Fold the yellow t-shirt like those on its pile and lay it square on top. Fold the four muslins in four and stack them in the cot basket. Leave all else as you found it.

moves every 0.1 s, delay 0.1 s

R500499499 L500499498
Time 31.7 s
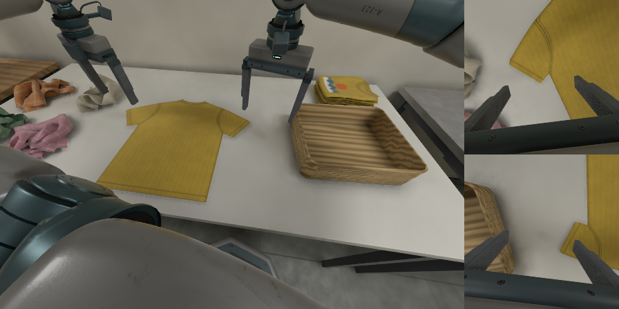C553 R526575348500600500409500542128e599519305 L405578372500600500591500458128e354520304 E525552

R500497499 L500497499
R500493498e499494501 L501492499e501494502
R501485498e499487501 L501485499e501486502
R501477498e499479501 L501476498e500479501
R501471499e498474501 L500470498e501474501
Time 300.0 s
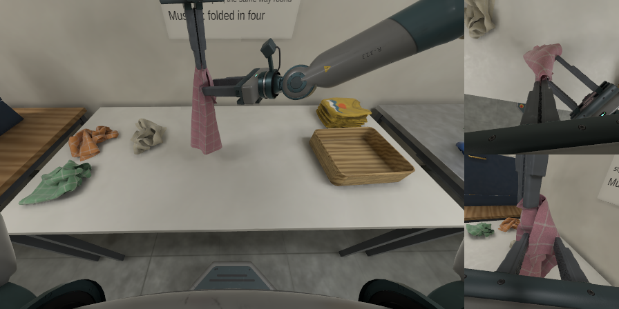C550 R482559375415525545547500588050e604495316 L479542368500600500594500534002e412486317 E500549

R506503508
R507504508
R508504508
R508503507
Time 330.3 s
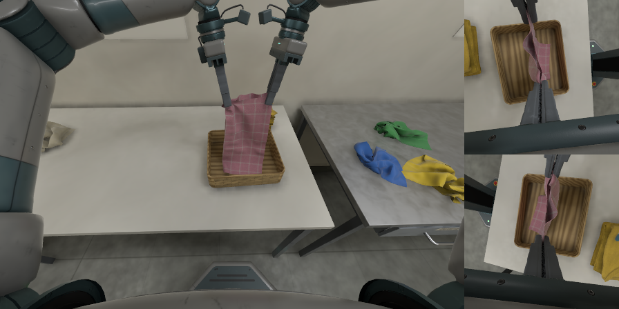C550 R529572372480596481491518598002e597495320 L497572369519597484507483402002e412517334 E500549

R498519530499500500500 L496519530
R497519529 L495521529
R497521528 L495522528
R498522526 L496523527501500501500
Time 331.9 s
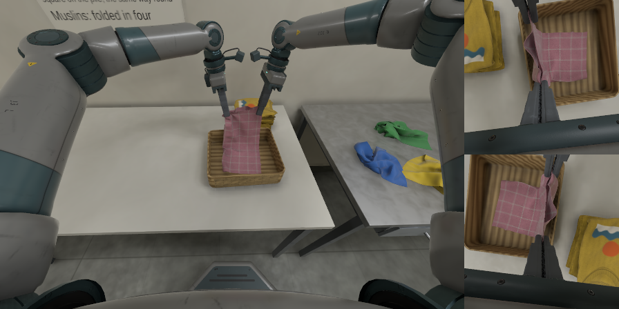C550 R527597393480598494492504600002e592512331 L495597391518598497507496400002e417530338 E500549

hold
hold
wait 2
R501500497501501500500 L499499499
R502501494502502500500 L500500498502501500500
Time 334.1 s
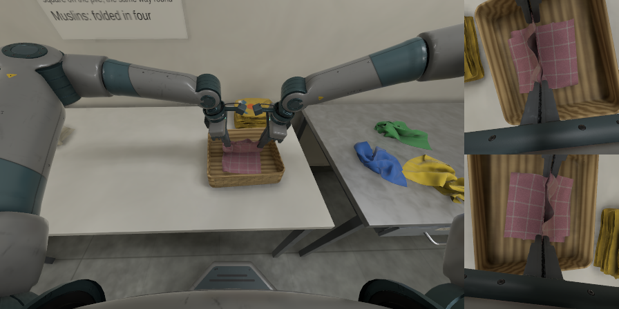C550 R528618367480595522506478597002e613517323 L496618369518596521498522402002e402535335 E500549

R499525477503500500500e505523505 L498525478503500500500
R499525479503500500500 L498526479503500500500
R499524482 L498525482
R499523485 L499523486e501515502
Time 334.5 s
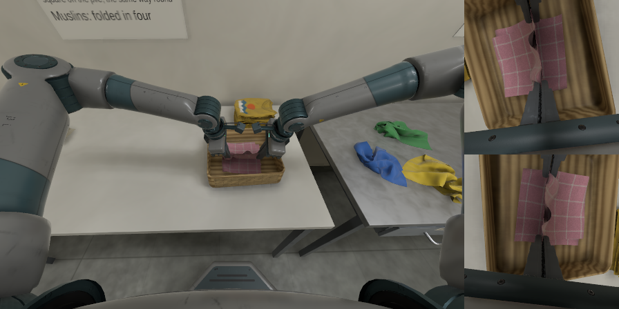C550 R528627360480594527507474596002e615525325 L495627361518595525498526403002e402540336 E500549

R500520489 L499520490e502511502
R500517492 L499516492
R500512494 L499511494
R500508496 L499508496
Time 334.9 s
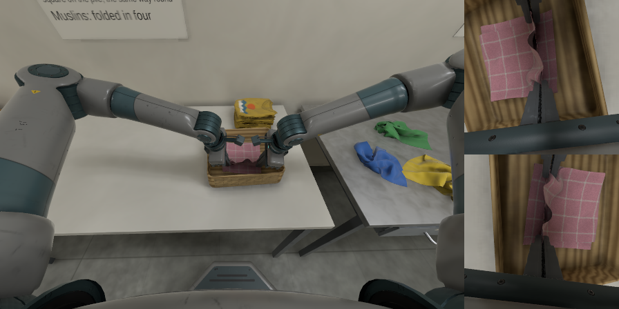C550 R528635355480594528507473596002e615531326 L495635357518595526498527404002e402545336 E500549

hold
hold
hold
hold
R500500498500500499504 L499500499500500500510
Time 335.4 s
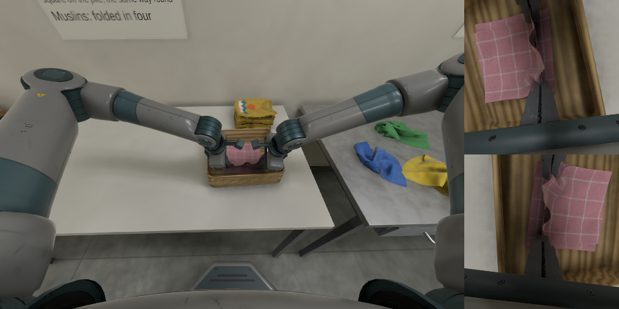C550 R528638355480594528507473596003e615533327 L495638356518595526498527404002e402546337 E500549

R500500497498500499510 L499500498498500500500
R499501495495500500500 L499500495496500500500
R499500494493499500507 L500500494493500500507
R500500494491499500500 L500500493491501501500
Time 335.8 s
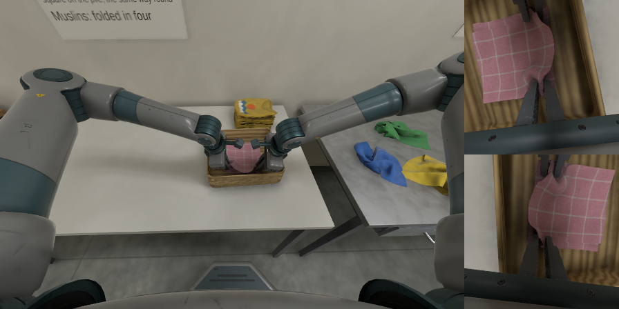C550 R528638354481595526507475597013e614533327 L495638356518595524498525403012e402546337 E500549

R499499494490499500506 L500500493489501501507
R500500494489499501500 L499499494489501501500
R499499494489499501500 L499499494489501500500
R499499494489499501500 L499499494489501500500
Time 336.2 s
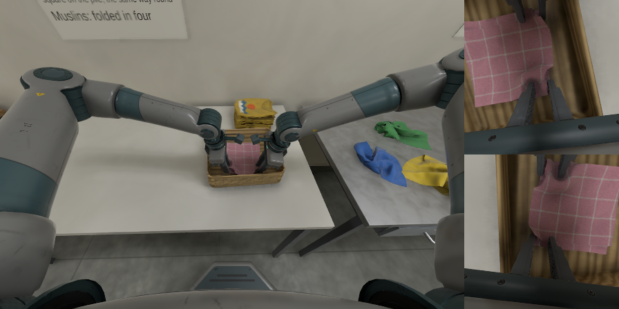C550 R528639352480597513506488599026e614531327 L495638353517598511497512401026e403546337 E500549

R499498494489499500500 L500499494489501500500
R499499495489498500500 L500499494489501501500
R499499494489498500500 L500499494489501501500
R500499494489499501500 L500499494489501501500e505503502
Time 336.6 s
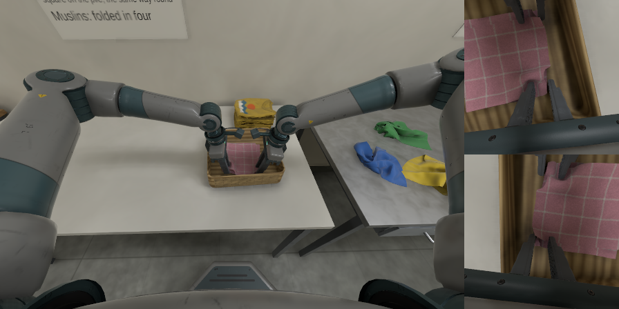C550 R528638350479598499504502600026e613532327 L495638352517599498495499400026e403547337 E500549

R500498492489499501500 L500498493489501500500
R500498491489499501500 L500498491489501500500
R499498489490499500500 L500498489490501500500
R499499490493499500500 L499499490492500500500
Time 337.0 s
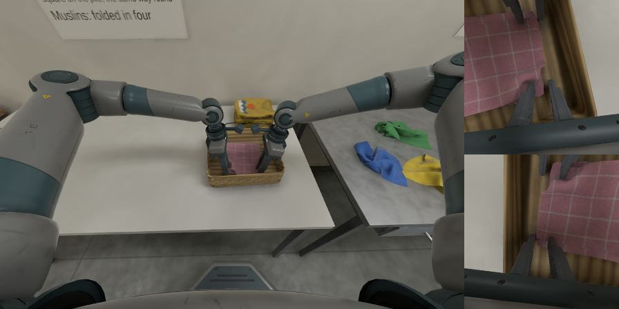C550 R528638348478597486503515599026e613534328 L495638349516597485494485401026e405548337 E500549

R499500492495499500500 L499499492495500500500
L499500495
R500500497
R499501498 L500501498
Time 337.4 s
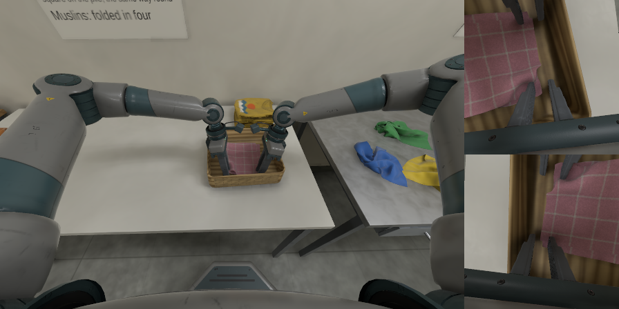C550 R527638346478596480502521598026e613536328 L495638347516596479494479402026e405549338 E500549

R499500499
R499496500 L499497499
R500490501501501500500e500492499 L499491501501500500500
R500482503503501500500 L500482503503500500500
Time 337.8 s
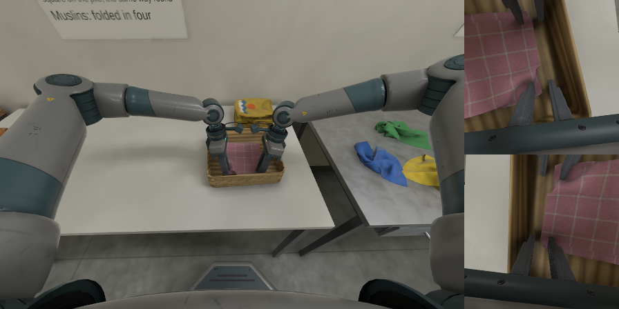C550 R527638345478596480502521598026e612537328 L495638347516596479494479402026e405550338 E500549

R500476505504501500500 L500476506504500500497
R500474509505500500500 L500473509505500500500
R501475513505500500497 L500474513505499500500
R501477517505500499500 L501476517505499500500
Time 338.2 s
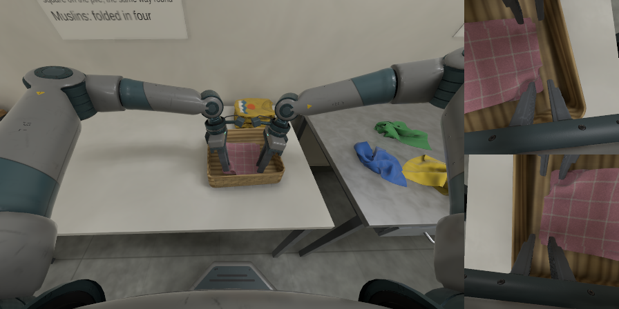C550 R527630348478596485503516599026e613531327 L495630349516597483494484401023e404545337 E500549

R501478520505501499496 L501478520505499500500e504485500
R500480523505501499500 L501481523505500500500e504487500
R500483524505501500500 L501483524505500499497e504488500
R500487521504500500500 L501487521504500499500e505494501
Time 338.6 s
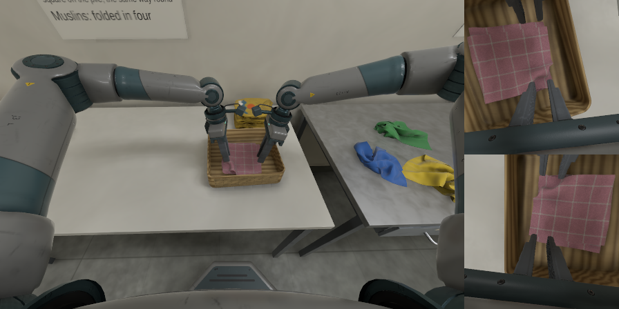C550 R528623355479597491503510599020e613527326 L495623357516598489495490401023e405540337 E500549

R501491515503500500500 L500491516503500500500e504497501
R500495508 L500495508
hold
hold
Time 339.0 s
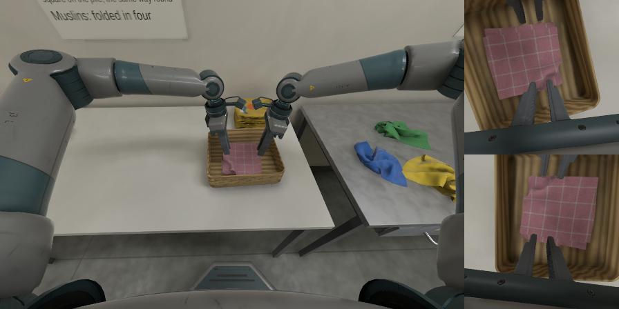C550 R528620361479598494503507600020e613526326 L495621362517598492495492400020e406538337 E500549

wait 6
R499498499
hold
hold
R499499503 L499499504501500500500
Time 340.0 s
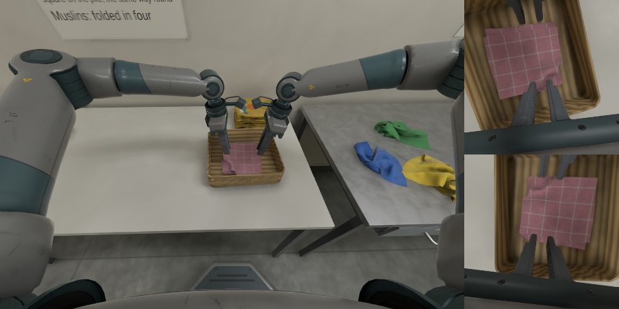C550 R528620361479598494503507600020e612525326 L495620362517598492495493400020e406538337 E500549

R498500509501500500496 L499499510501500500496
R496501520502500500500 L500501520502500499500
R494503529504501500493 L500503528503499499497
R494506534504501500500e483507511 L500506534504499500500
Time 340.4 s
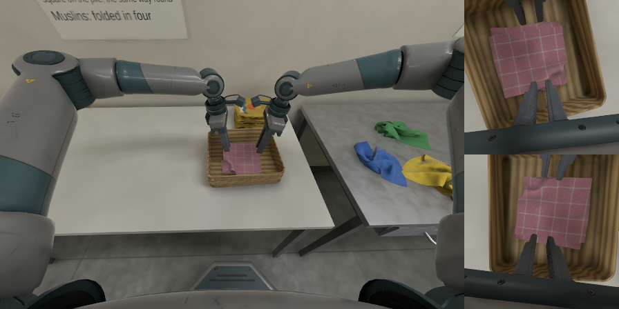C550 R527620365479598495503506600020e611526327 L495621367517598493495494400014e407538337 E500549

R494508535505501500500 L499508535505499500500
R497511535 L500512534504500500500
R498515533504500499497 L500515533504500500497
R500521531 L501520531e518515506
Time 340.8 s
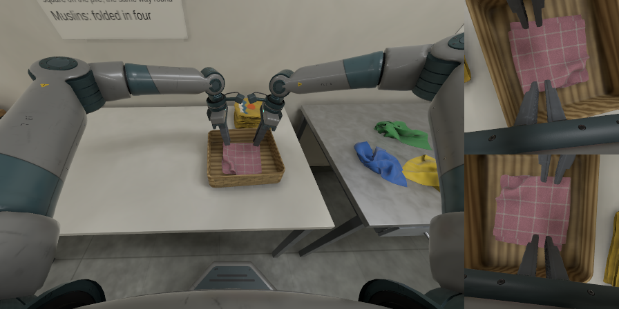C550 R526624377479598499504502600010e606529330 L495624379517598498496498400011e410541339 E500549

R500526526 L501525526
R501527518 L500527518
R501525510 L500525510
R500521504 L500522504
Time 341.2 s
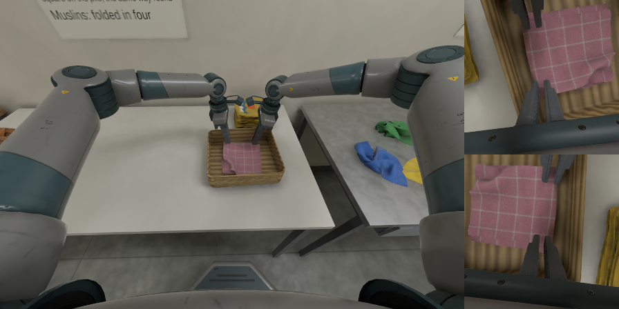C550 R526632386479598500504501600010e601535333 L496632387517599499496499400011e415546340 E500549

R500518501 L499518501
R500513500 L499514500
R500509499 L499509499
R500505499 L500504499
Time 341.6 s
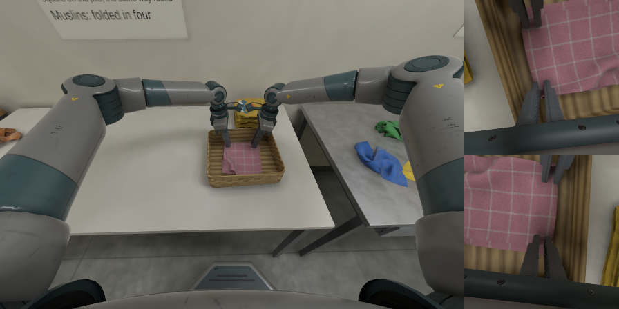C550 R526639387479598501504500600010e600540335 L495639388517599499496500400011e416551341 E500549

R500500499 L500500499
R500495499 L500495499
R500488499e497494501 L500489499
R499478499e499488499 L500478498
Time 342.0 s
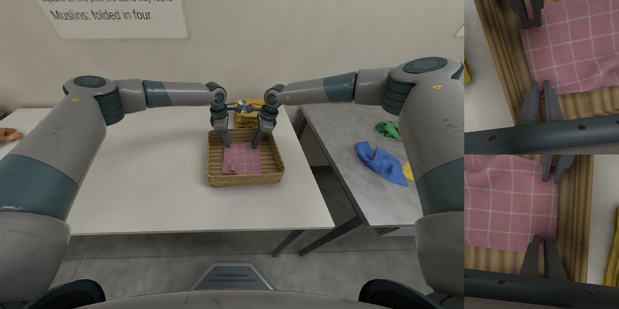C550 R526639387479598501504500600010e600541335 L496639388517599499496500400011e416552341 E500549

R499468497500500500504e502484497 L499468497500500500503
R500459495e505478494 L498458495
R503452492500500500504 L497453492500500500505
R507450488 L494449488e490471495
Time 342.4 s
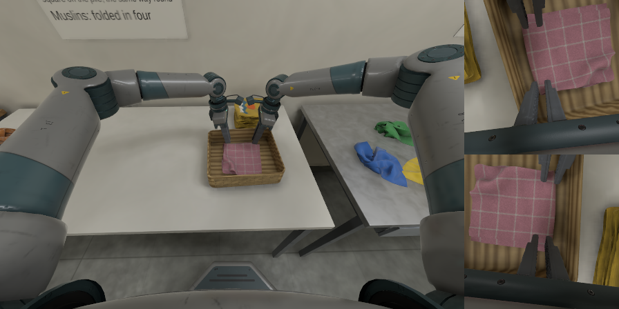C550 R526629386479598501505500600018e601535333 L495629387517599500496500400019e415547340 E500549

R511450482499500500504 L492450484500500500504e486471493
R515453478 L488452480e482471491
R517456476 L486457477e480475490
R515466478 L487466479499500500500
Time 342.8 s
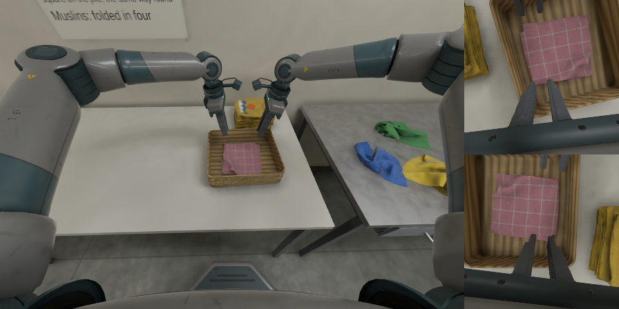C550 R530612380479598501505500600022e607525329 L492612382517599500496501400023e410536338 E500549

R511476483 L490476484
R506488490 L494487491
R503495496500500500503
hold
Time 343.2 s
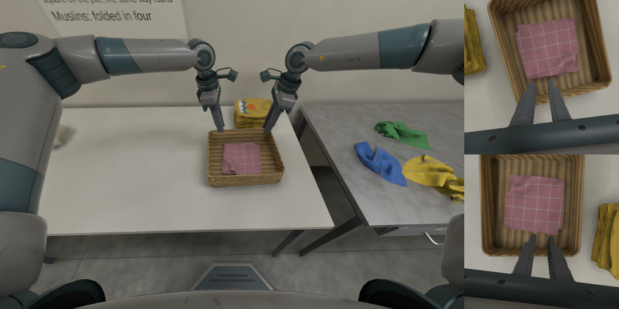C550 R534604376479598501505500600022e613519324 L489604378517598500496500400023e404530335 E500549

hold
L500499498
hold
hold
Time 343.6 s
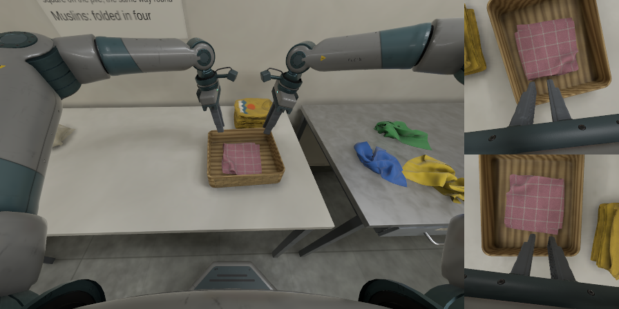C550 R534604375479598501505500600025e614519323 L489604377517599499496500400023e404530335 E500549

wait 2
B500504500
B500511500
B500519500
B500527500
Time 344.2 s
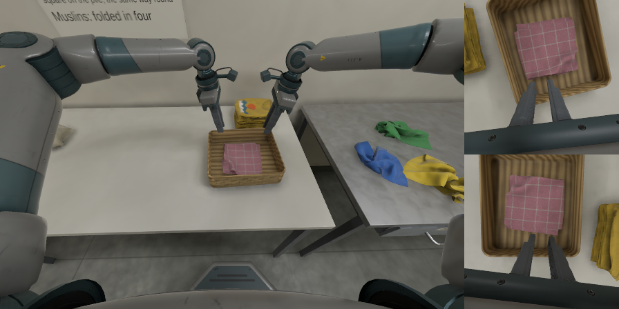C550 R533604375479598501505500600025e612519323 L489604377517599499496500400023e403530335 E500549

B500535500
B500542500
B500548500
B499554500
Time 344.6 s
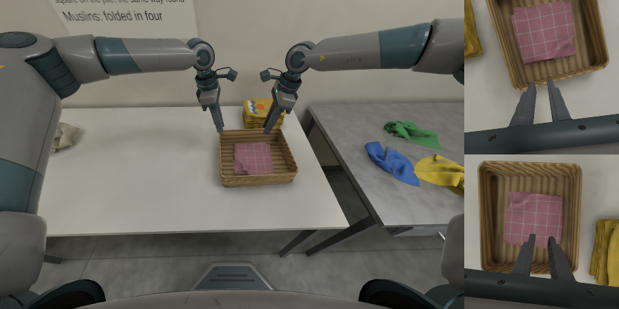C550 R533604375479598501504500600025e613519323 L489604377517599499496500400023e403530335 E500549

B499560500
B500565500
B500568500
B500571500
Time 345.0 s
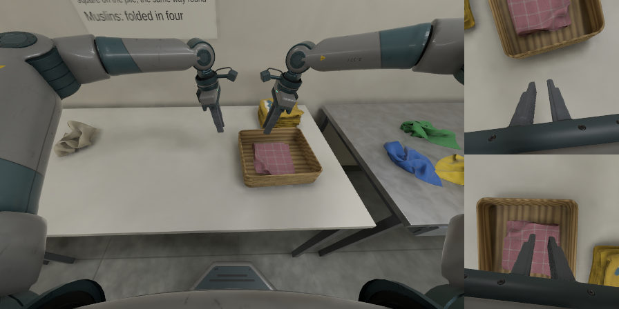C550 R533604375479598501505500600025e609519323 L489604377517599499496500400023e400530335 E500549

B499573500
B500575500
B499575501
B500574500
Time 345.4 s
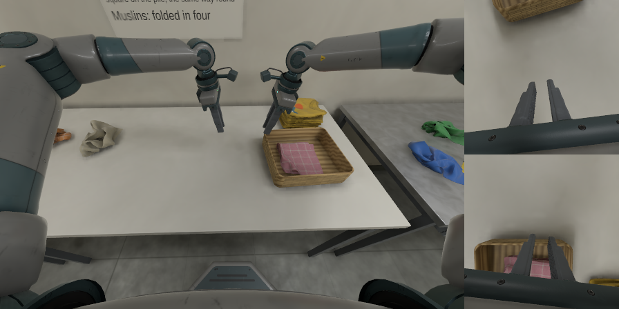C550 R534604375479598501505500600025e613519323 L489604377517599499496500400023e404530335 E500549

B499573500
B500571500
B500568500
B500563500
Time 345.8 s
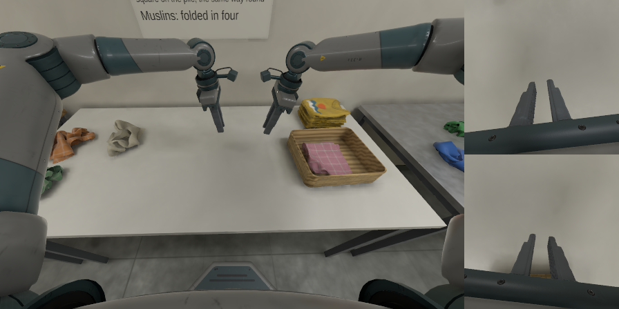C550 R534604375479598501505500600025e614519323 L489604377517599499496500400023e404530335 E500549

R501499499 B499558500
B499553500
B500547500
B500540500
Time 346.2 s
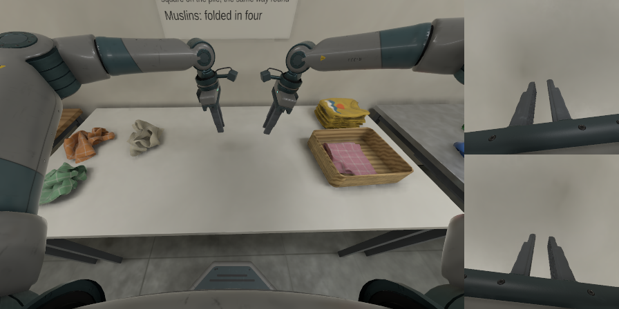C550 R534604375479598501505500600025e612519323 L489604377517598499496500400023e402530335 E500549

B500533501
B500526500
B500518500
B500510500
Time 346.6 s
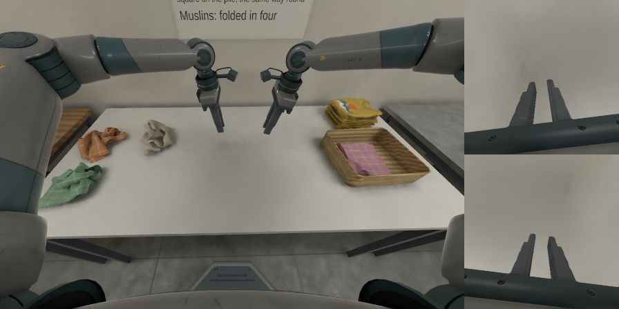C550 R534604375479598501505500600025e614519323 L489604377517598499496500400023e405530335 E500549

hold
hold
hold
hold
